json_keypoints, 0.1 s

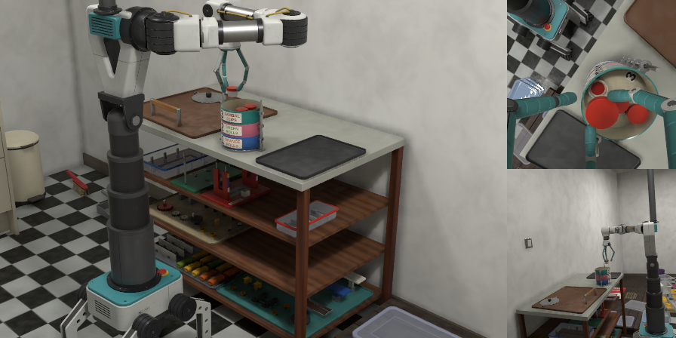R 419 -102 240, 0 -1 -100, 100 2 0, 48, tips 0 -29 199, 28 15 199, -27 14 199. Base. Camera -1442 -1841 995, 69 61 -39, 66 -75 0
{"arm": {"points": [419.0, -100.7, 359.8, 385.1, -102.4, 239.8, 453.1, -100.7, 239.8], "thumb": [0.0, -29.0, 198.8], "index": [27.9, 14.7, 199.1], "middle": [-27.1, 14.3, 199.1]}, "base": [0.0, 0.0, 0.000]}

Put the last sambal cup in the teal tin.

{"arm": {"points": [419.5, -101.2, 345.2, 392.9, -102.6, 225.2, 446.2, -101.3, 225.2], "thumb": [0.0, -28.8, 198.8], "index": [24.9, 14.1, 198.6], "middle": [-23.7, 13.7, 198.6]}}
